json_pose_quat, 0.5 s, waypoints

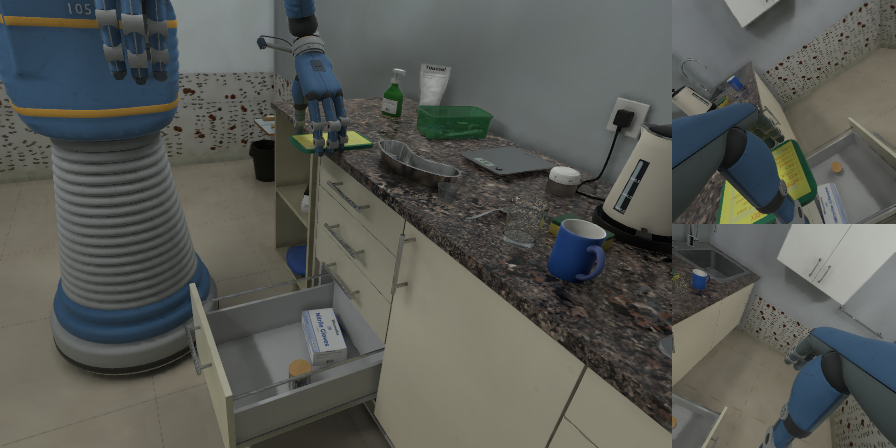R 679 137 1131, 0 0 -100, 100 0 0, 154, tips 26 -17 196, 37 167 199, 7 168 200, -22 168 194. L 437 530 886, 2 0 -100, -100 -5 -2, 146, tips 27 11 198, 37 -161 200, 7 -161 200, -22 -161 194. Camera 1527 112 1264, -79 37 -48, 39 92 7
{"right": {"position": [0.679, 0.137, 1.131], "rotation": [0.000, 0.707, 0.707, -0.001], "gripper": 0.154, "thumb": [0.026, -0.017, 0.196], "index": [0.037, 0.167, 0.199], "middle": [0.007, 0.168, 0.200], "ring": [-0.022, 0.168, 0.194]}, "left": {"position": [0.437, 0.530, 0.886], "rotation": [0.006, -0.724, 0.690, -0.006], "gripper": 0.146, "thumb": [0.027, 0.011, 0.198], "index": [0.037, -0.161, 0.200], "middle": [0.007, -0.161, 0.200], "ring": [-0.022, -0.161, 0.194]}}

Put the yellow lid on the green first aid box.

{"right": {"position": [0.679, 0.137, 1.132], "rotation": [0.000, 0.707, 0.707, 0.000]}, "left": {"position": [0.436, 0.531, 0.883], "rotation": [0.005, -0.727, 0.686, -0.005], "gripper": 0.141, "thumb": [0.027, 0.006, 0.198], "index": [0.037, -0.156, 0.200], "middle": [0.007, -0.156, 0.200], "ring": [-0.022, -0.156, 0.194]}}
